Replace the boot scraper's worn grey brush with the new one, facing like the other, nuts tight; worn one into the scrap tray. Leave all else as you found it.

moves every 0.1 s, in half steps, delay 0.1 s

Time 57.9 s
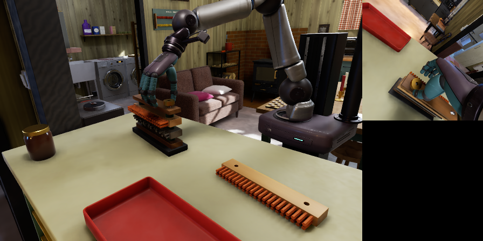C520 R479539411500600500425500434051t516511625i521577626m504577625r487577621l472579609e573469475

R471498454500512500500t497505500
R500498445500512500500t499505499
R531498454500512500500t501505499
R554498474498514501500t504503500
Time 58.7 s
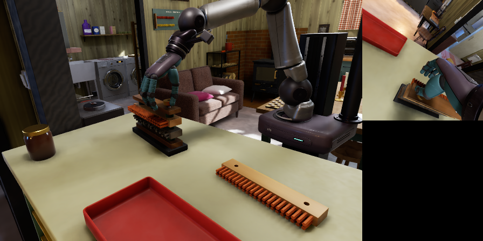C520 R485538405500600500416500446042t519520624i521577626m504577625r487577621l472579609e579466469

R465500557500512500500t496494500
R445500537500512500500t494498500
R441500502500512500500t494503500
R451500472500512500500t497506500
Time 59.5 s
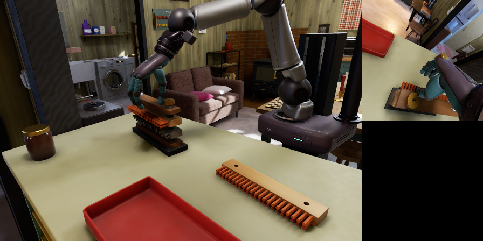C520 R476538403500600500409500459042t511520624i521577626m504577625r487577621l472579609e573468465

R561498517501512502500t504498500
R548500546500512500500t503495501
R518500565500512500500t500494501
R488500568500512500500t497493501
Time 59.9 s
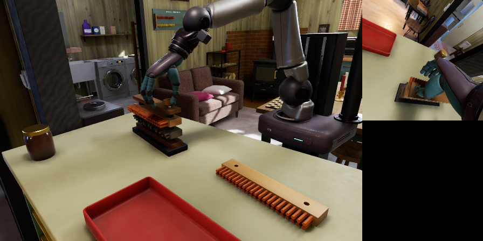C520 R484538407500600499406500465044t521518625i521577626m504577625r487577621l472579609e583465465

R458502556500512500500t494496500
R441500530500512500500t493501499e455514504
R442500495500512500500t495505499
R459500464500512500500t499505499
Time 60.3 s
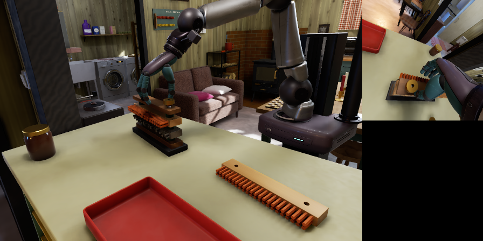C520 R476538413500600499404500472049t513513624i521577626m504577625r487577621l472579609e577467466

R490500447500512500500t501504500
R520498448501512502500t502502500
R546498467500514500500t503500501
R564500494500514500500t503497501
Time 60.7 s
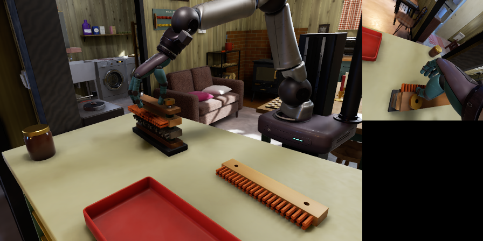C520 R476538405500600500402500479041t514521624i521577626m504577625r487577621l472579609e575468461

R562500528500512500500t501495501
R551500551500512500500t500495501
R535500545t498496500
R523502525
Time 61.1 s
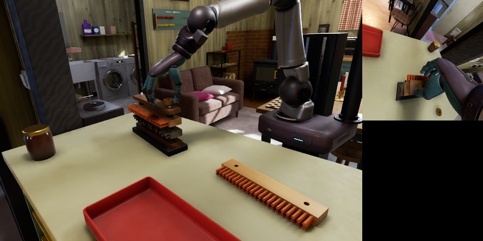C520 R485538410500600499401500486047t516515625i521577626m504577625r487577621l472579609e585465462

R514500507t499501500
Rt499502500
hold
hold
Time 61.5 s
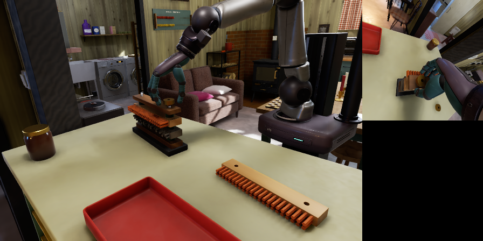C520 R487538411500600500401500486046t515516625i521577626m504577625r487577621l472579609e587464463

hold
R501500502t500513500i500488500m500489501r500489500l501488500
hold
Rt500505499i500495500m500496500r500494500l500494500
Rt501507498i500497499m500499499r500495500l500496500
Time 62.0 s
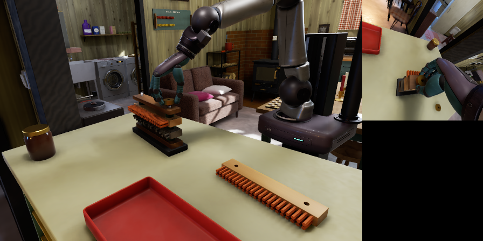C520 R487539411500600500401500486028t515525625i521568626m504568626r487567621l473568609e587464463

Rt501515496i500493498m500498499
Rt502523493i500488497m500494498
R501498502500488500500
R501498502500466500500t502522493i499487496m500494498r500498500l500498500
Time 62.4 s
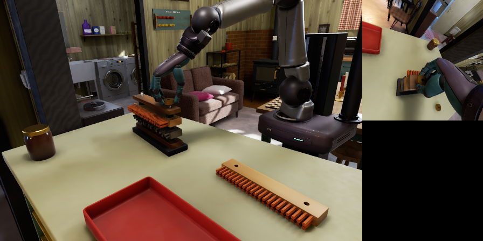C520 R487539410501600500401500485025t515528624i521568625m504568625r487564621l472566609e587464463

R499498503500442500500
R500498504500422500500l500499500
R500498504498410501500
R500498504498400501500e444518560
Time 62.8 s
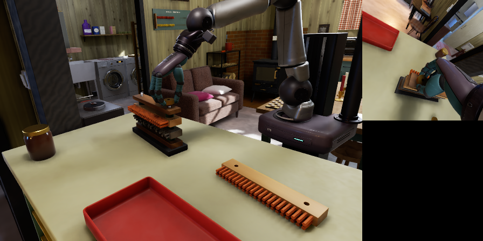C520 R487539411501600501415501447024t515528624i521567625m503568625r487562621l472564609e584465467

R500496504498394501500
R500496504496400502500
R500496504496414502500
R499492503498434501500
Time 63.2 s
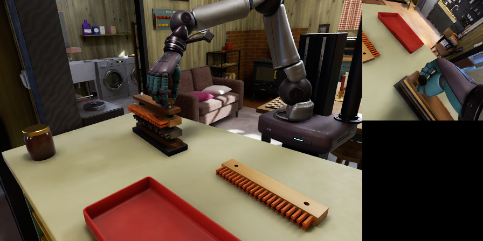C520 R487539411500600500458500409024t515528624i521567625m503568625r487562621l472564609e572470478

R499488503500452500500
R499488503499472498500
hold
R501496502
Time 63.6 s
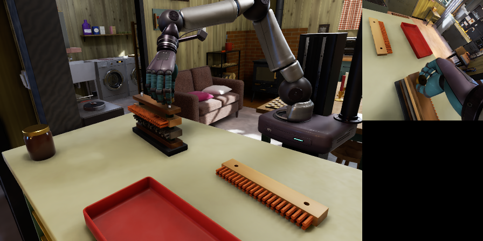C520 R487537411500600500479500402024t515528624i521567625m503568625r487562621l472564609e566473481

hold
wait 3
R504498500
hold
hold
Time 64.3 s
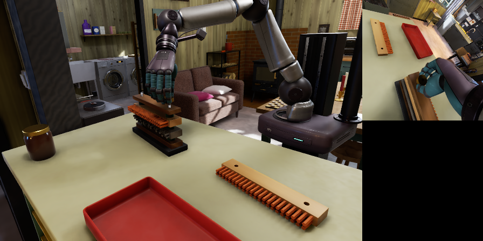C520 R487537411501600500479500402024t515528624i521567625m503568625r487562621l472564609e566473481

hold
hold
R503488501
R504476503t501521494i500488497m501493498
R511468513501506502500
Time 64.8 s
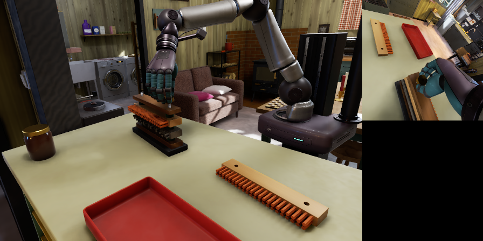C520 R487536411501600500479500402024t515528624i521567625m504568625r487562621l472564609e566473481

R519466526501514502500
R533472546500526500500t502519494
R543482562500536500500t502518494i499488497
R551500575500542500500t502517495i499489497m500493497
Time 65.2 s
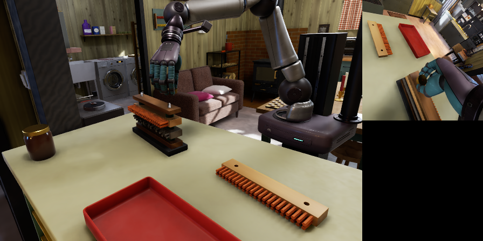C520 R492531418500600500467500406024t514529624i522568625m504568625r487562621l472564609e578468480

R553520579500544500500t502516495
R552552577500544500500
R548580572500540500500
R539606559502532499500
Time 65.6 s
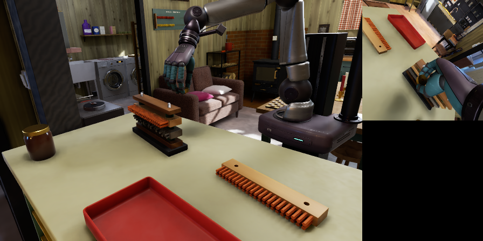C520 R500538430500600500444500417024t515528624i521567625m504568625r487562621l472564609e596463472

R531622545502524499500t502519494
R519630531500516500500
R513632523500512500500e449512551
R509618514
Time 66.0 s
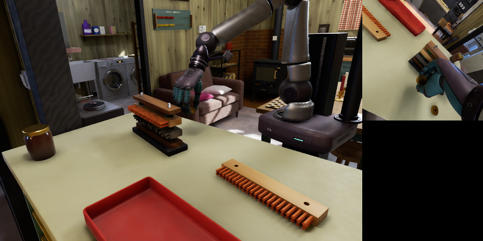C520 R504560437500600500434500425024t515528624i521568625m504568625r487562621l472564609e594464475

R505598506
R505568502
R504542500
R503520501t502519494i499488497
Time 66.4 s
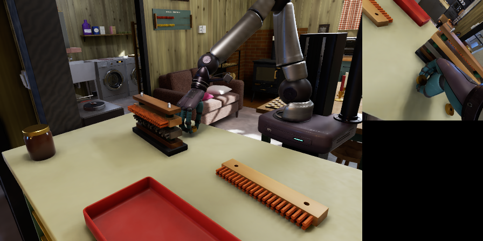C520 R505574437500600500433500426024t515528624i521568625m504568625r487562621l472564609e585466483

hold
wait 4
R500498500
R498498501
hold
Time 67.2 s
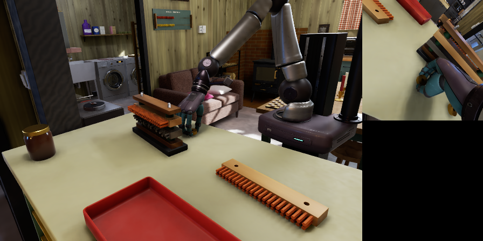C520 R505575437500600500433500426024t515528624i521568625m504568625r487562621l472564609e584467483

hold
hold
Rt502514496i499491497m501495498
R503496501t500505499i500497499m500498499
Rt500499500i500501500m500501500r500501500l500501500
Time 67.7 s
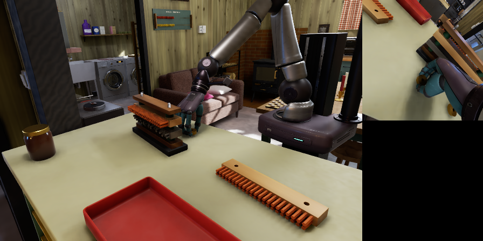C520 R505575437500600500433500426025t515528624i521568625m504568625r487562621l472564609e584467483

Rt500497500i500503500m500503500r500504500l500504500
R500486500t500495500i500505500m500505500r500506500l500506500
R500470500t500483500i500515500m500515500r500518500l500515500
R500440500t500486500i500512500m500511500l500515500
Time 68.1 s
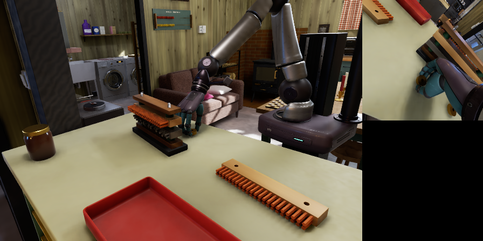C520 R505574437500600500433500426034t515524624i521572625m504573625r487567621l472569609e586466482

R500414500t500491500i500507500r500512500
R493388499500502500500l500506499
R484374494l500503500
R469372491500504500500
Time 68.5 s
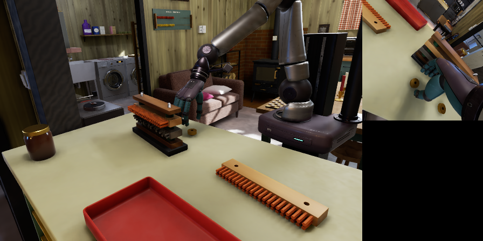C520 R504559437500600500433500426056t515512624i521582625m504582625r487582622l472584609e596463474

R454378487500506500500
R431398480500508500500
R407420473499510498500
R391454468499512498500
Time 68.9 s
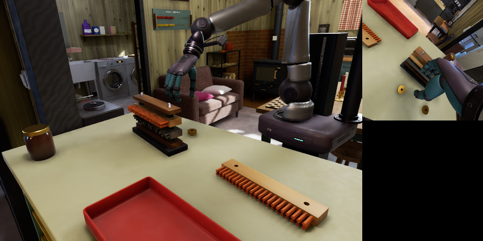C520 R495539434500600500430500428056t515511624i521582625m504582625r487582622l472585609e593464474

R387484468500514500500
R407516472499512503500
R434534478499508503500
R466542490
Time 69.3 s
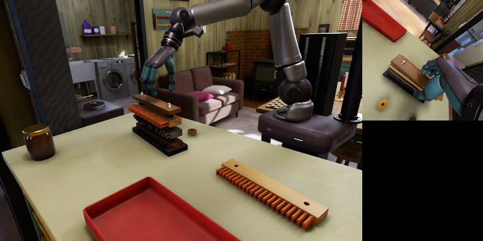C520 R477537429501600500425500433056t515512624i521582625m504582625r487582622l472585609e576468478

R488540497
R500530500
R502520499
hold
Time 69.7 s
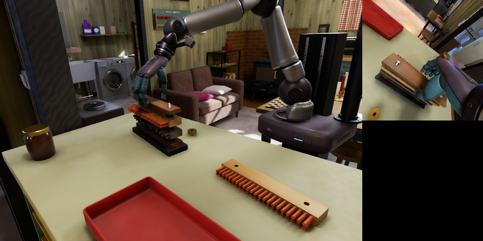C520 R474543428500600500425500434056t515512624i521582625m504582625r487582622l472585609e573470479

hold
hold
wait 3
R504500503
hold
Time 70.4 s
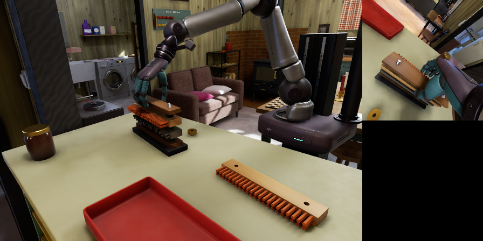C520 R474544428500600500425500434056t515512624i521582625m504582625r487582622l472585609e573470479

hold
hold
Rt500505500i500495500m500495500r500495500l500496500
hold
R502496504t500505500i500495500m500495500r500495500l500496500
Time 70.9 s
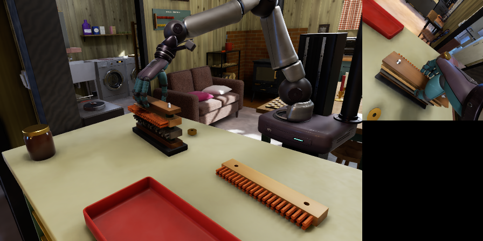C520 R474544428500600500425500434049t515515625i521579626m504579625r487579622l472582610e573470479

Rt500504500i500495500m500495500r500495500l500497500
Rt500504500i500495500m500496500r500495500l500496500
R503498501t500504500i500495500m500496500r500495500
Rt500504500i500499500m500496500r500495500l500496500
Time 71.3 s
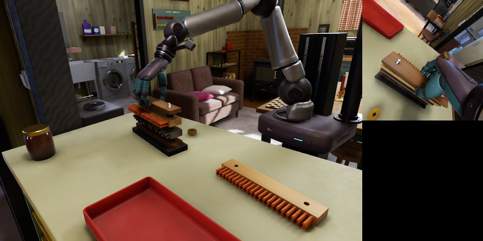C520 R474544429500600500425500434040t515518625i521574626m504573625r487573622l472577610e573470479

Rt500499500m500496501r500495500l500496500
Rt500502499i500498499m500501500r500496500l500493500
Rt501512498i500492499m500498499r500499500
Rt502523495i500488498m500496498r500497499
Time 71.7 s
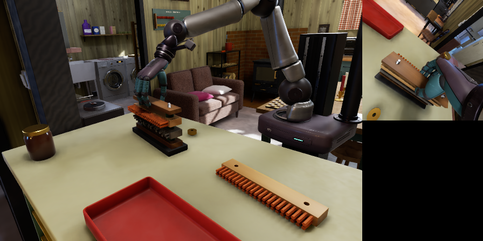C520 R474544428500600500425500434039t515519624i521573625m504573625r487570622l472571610e573470479

Rt502529493i499485497m501493498r501496499
Rt502527492
Rt502527492i499483496m500492498l500498500
R503492501m500492498
R503484501
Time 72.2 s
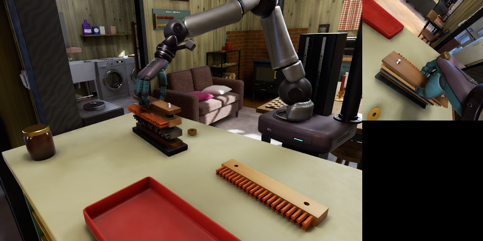C520 R474544429500600500425500434036t515521624i521573626m504572625r488570622l472569610e573470479

R501474502
R501470502
R503468501
R503468501
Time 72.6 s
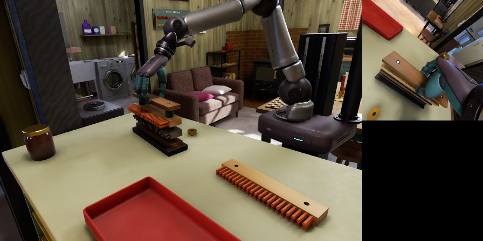C520 R474540429500600500425500434036t515521624i521573626m504572625r488571622l472568610e574469479

R503468501
R503472501
R503480501500502500500
hold
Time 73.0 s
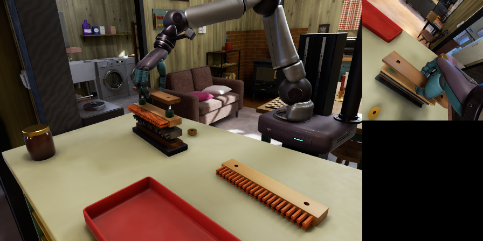C520 R474535429500600500425500434036t516521624i521573626m504572625r488570622l472568610e575469478

hold
R501498502
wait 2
R503498501
R503496501t500527492i500483496r500495499
R506488504
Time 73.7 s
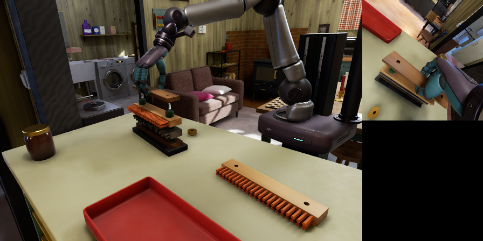C520 R474535429500600500424500435036t516521624i521573626m504572625r488570622l472568610e575469478

R510478511
R526474532
R546476554500498500500
R562494574
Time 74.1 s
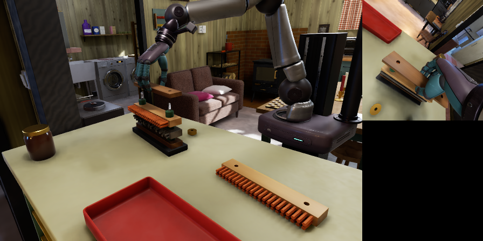C520 R477531433500600500424500435036t515521624i521573626m504572625r487570622l472568610e580467478

R569514584e577482499
R567548579
R558578570500498500500
R544602554
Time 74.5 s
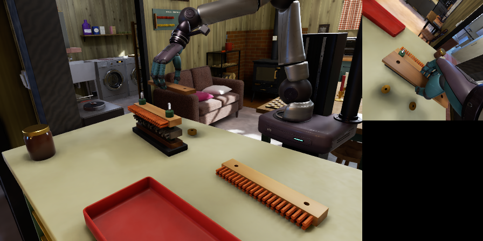C520 R489538446500600500425500434036t515521624i521573626m504572625r487570622l472568610e592464477

R532616540
R521622525
R515622517
R509606509
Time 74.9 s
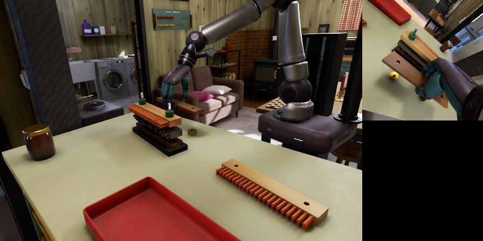C520 R493558451500600500425500433036t515521624i521573626m504572625r487570622l472568610e589466482

R506586504
R503558501
R503538501
hold
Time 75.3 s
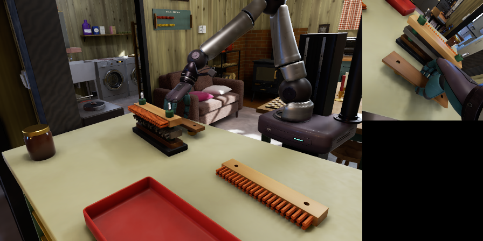C520 R493571452500600500425500433036t515521624i521573626m504572625r487570622l472568610e582468487

hold
R503500501
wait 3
Rt499514497i500491498m500496499r500497499
R500496500t501500500i500499500m500499500r500499500
Rt500498500i500502500m500502500r500502500l500502500
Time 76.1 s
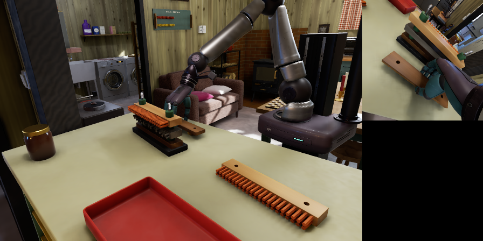C520 R493572452500600500425500433038t515519624i521573626m504572625r487570622l472568610e582469488

R500494500t500497500i500505500m500505500r500505500l500505500
R503486501t500492500i500510500m500510500r500512500l500515500
R503470501i500507500m500507500l501512500
R502440499t500496500i500503500r500506500l501510499
